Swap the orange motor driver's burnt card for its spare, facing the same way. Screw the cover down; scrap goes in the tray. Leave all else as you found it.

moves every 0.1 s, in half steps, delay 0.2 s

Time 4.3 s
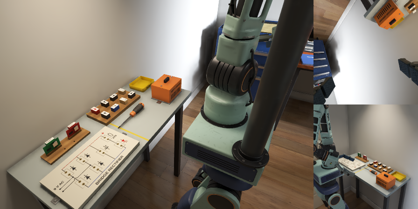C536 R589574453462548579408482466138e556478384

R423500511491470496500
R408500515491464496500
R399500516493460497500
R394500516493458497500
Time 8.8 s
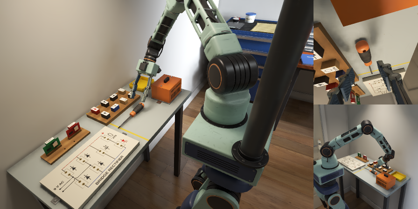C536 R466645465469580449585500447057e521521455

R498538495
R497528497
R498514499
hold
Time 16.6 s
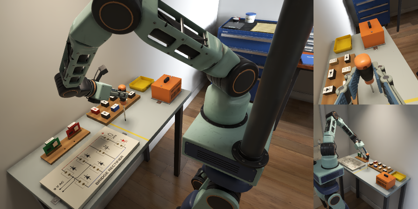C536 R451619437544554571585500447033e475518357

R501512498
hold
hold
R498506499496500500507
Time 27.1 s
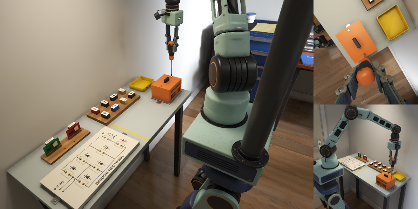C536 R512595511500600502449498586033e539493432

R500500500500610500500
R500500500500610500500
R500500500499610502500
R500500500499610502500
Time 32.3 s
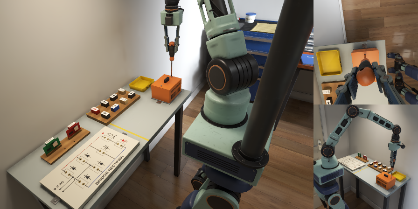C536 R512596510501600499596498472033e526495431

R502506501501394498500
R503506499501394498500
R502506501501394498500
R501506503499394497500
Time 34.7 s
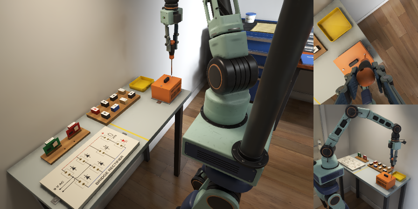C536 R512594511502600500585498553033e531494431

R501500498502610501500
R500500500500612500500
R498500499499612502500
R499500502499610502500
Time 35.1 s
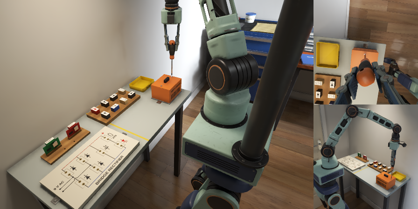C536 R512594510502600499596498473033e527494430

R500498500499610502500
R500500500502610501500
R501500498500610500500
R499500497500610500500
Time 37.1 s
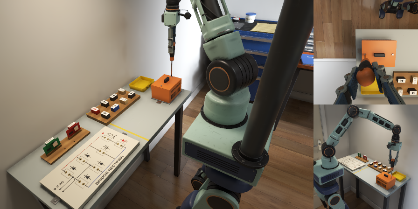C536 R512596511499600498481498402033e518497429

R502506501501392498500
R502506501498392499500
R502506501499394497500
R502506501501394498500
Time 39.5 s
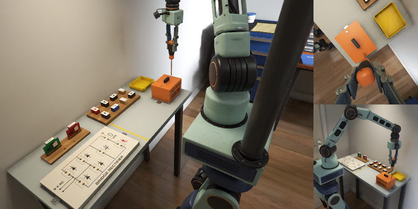C536 R512594510500600502457498590033e541493432

R500500500500610500500
R500500500500610500500
R500500500499610502500
R500498500499610502500
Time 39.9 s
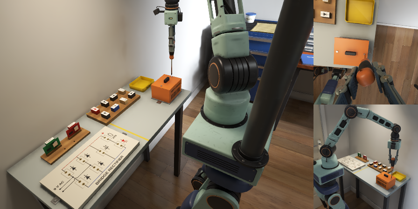C536 R512594510502600501538498592033e535493431

R500498500499610502500
R500500500500610500500
R500502500500610500500
R500500500500610500500
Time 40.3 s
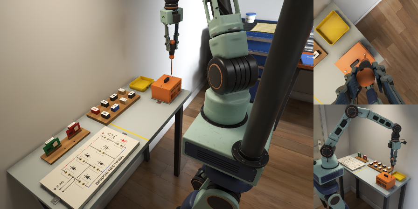C536 R512594511502600500594498534033e530494431

R500500500501610503500
R500500500501610503500
R500500500499612502500
R498498499500610500500
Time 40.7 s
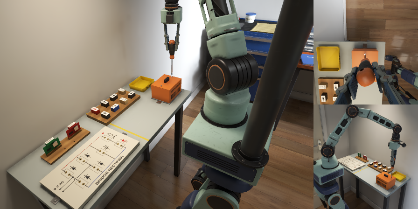C536 R512594510501600498588498453033e526494430

R500500500500612500500
R501500498500612500500
R500500500500612500500e486502496
R500500500502610501500
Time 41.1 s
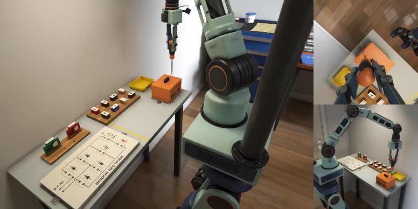C536 R512594511500600498535498406033e522495430

R500500500501610503500
R500500500499606502500
R500502500500578500500
R500504500500546500500
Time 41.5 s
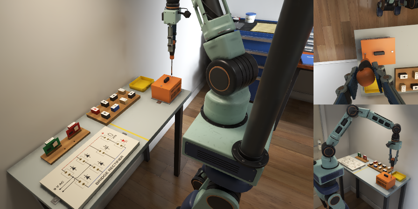C536 R512594511498600499446498416033e518496428

R501510498500522500500
R500516500
R500512500
hold
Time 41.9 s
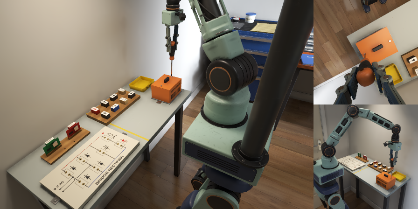C536 R512596510498600499429498430033e516497428

hold
hold
R500506500500456500500
R500506500500412500500
R500506500499394497500
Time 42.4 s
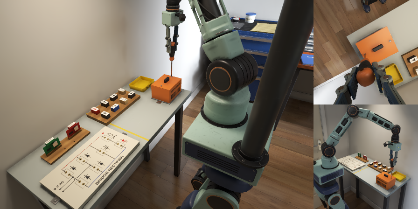C536 R512596510498600500429498430033e516497428

R500506500499394497500
R502506501498394499500
R502506501498394499500
R502506501501394498500
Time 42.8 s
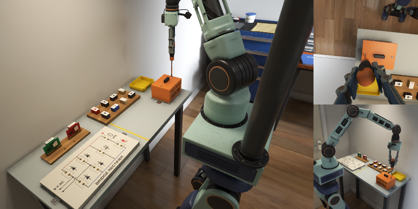C536 R512596510500600498501498400033e521496430

R500506500501392498500
R502506501501392498500
R502506501499392497500
R502506501499394497500
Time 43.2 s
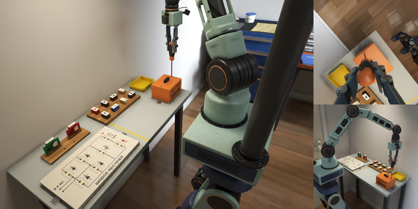C536 R512596510501600498564498423033e524495431

R502506501499394497500
R502506501499394497500
R502506501501394498500
R502506501501394498500
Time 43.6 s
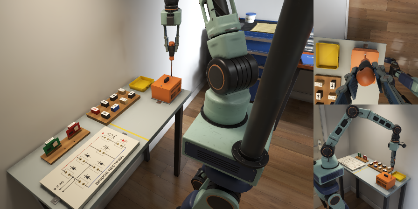C536 R512596510502600499600498501033e529494431

R502506501499394497500
R502506501499392497500
R504506502501394498500
R504506502501394498500
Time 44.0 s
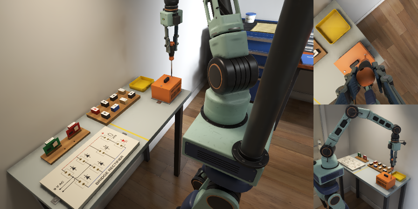C536 R511596510502600500570499571033e534494432

R502506501502392496500
R501506503502392496500
R503506503501394498500
R503506503501394498500e532504508
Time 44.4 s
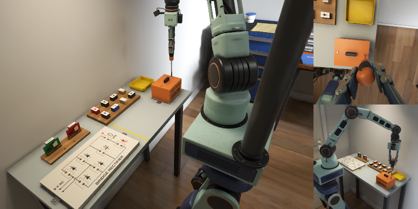C536 R512596510501600501509499600033e537494432

R502504501503400499500
R502496501503436499500
R501488503503482499500
R499486502502540501500
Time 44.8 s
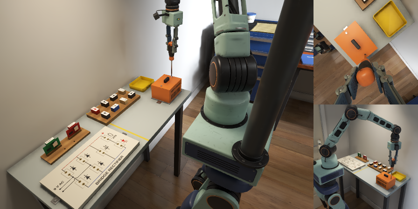C536 R512596510500600501438499579033e543494434

R500492500502586501500
R500498500499606502500
R500498500499612502500
R500498500499612502500
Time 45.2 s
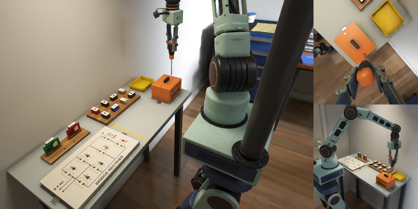C536 R512594511500600502467498594033e540493432

R498498499500610500500
R500500500500610500500
R500500500499610502500
R500500500499612502500
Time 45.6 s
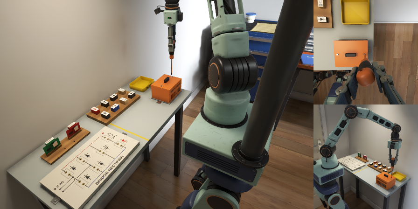C536 R512594510502600501548498588033e535493431

R500500500500610500500
R500500500500610500500
R500500500501610503500
R500500500501610503500
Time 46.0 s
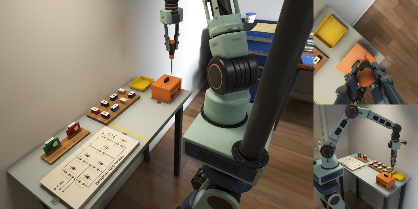C536 R512594511502600500594498534033e531494431

R500500500500610500500
R500500500500610500500
R500500500499610502500
R501500498499610502500
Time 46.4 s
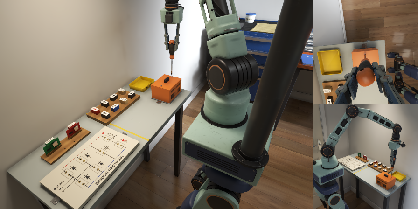C536 R512594511501600498583498444033e525495430

R500500500500610500500e486502496
R498500499500610500500
R500500500502612501500
R500500500502610501500
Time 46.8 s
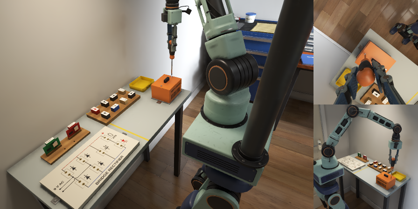C536 R512594510500600498525498403033e522495430

R500500500499604502500
R500502500499578502500
R500504500500546500500
R500510500500522500500
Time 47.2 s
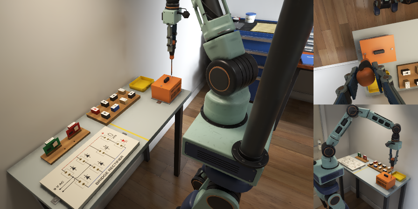C536 R512594511498600499440498420033e517496428

R500514500
R500512500
hold
hold
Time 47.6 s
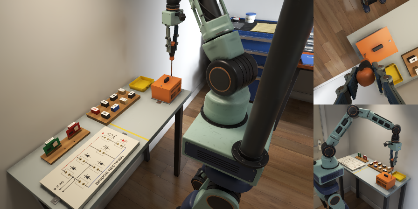C536 R512596511498600499429498430033e516497428

R500506500500456500500
R500506500501412498500
R500506500501396498500
R500506500499392497500
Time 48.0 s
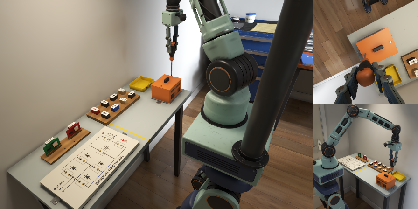C536 R512596510498600499445498416033e518496429

R502506501498392499500
R502506501498394499500
R502506501501394498500
R500506500501392498500
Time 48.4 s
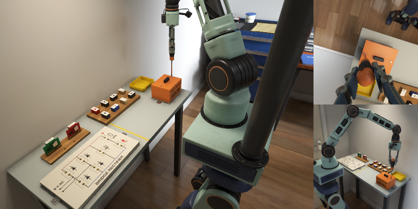C536 R512596510500600498510498401033e521496430

R502506501501394498500
R502506501499392497500
R502506501499394497500
R502506501499392497500
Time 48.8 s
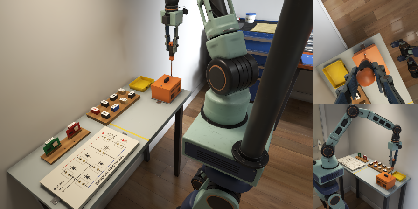C536 R512596510501600499583498445033e527495431

R502506501500394500500
R502506501501392498500
R502506501501392498500
R502506501499392497500
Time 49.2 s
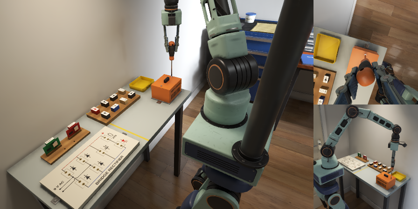C536 R512596510501600500598499520033e531494431

R502506501501394498500e528500506
R502506501501394498500
R504506502501394498500
R503506503501394498500
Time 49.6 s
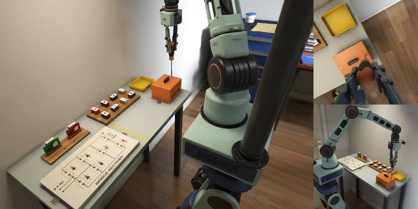C536 R512596510501600501555499583033e536494432

R501506503502392496500
R501506503502392496500
R501506503503392499500
R503504503503400499500
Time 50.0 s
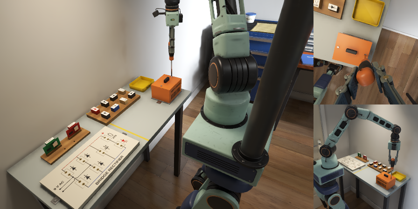C536 R511596510500600501480499598033e541494433

R501496503503438499500
R501488503503482499500
R499486502502540501500
R500492500502586501500
